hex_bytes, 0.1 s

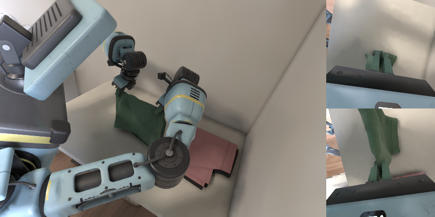R 39 467 587, -37 90 22, 51 -1 86, 9. L -150 469 695, -36 90 23, 50 -2 87, 8. Base. Camera 1509, 8 61 79, 99 -13 0

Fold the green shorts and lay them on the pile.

82C8057A1800800800F328298087A180C804805F56800800800
